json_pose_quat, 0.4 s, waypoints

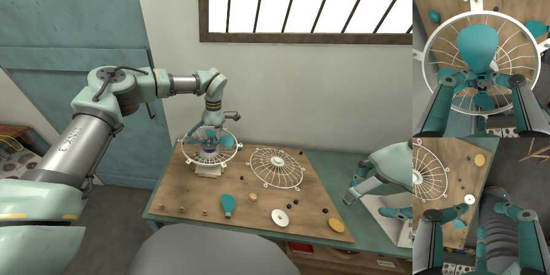R 306 -324 288, 0 0 -100, -98 21 0, 54, tips 0 -35 146, 31 18 146, -31 18 147. L 569 39 200, -2 -4 -100, -89 -45 4, 80, tips 0 17 146, 14 -10 147, -95 -55 130. Base. Camera 110 9 594, 76 10 -64, 13 -99 0
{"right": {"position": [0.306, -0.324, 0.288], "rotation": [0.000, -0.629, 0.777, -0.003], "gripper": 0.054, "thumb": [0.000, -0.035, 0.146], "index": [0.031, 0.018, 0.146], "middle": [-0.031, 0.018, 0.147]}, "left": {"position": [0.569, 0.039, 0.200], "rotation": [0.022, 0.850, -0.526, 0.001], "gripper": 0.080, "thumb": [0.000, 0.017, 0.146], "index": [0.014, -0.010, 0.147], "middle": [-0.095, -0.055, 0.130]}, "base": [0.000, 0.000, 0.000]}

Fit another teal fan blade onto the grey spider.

{"right": {"gripper": 0.055}, "left": {"position": [0.568, 0.038, 0.189], "gripper": 0.065, "thumb": [0.000, 0.012, 0.144], "index": [0.009, -0.003, 0.144]}}
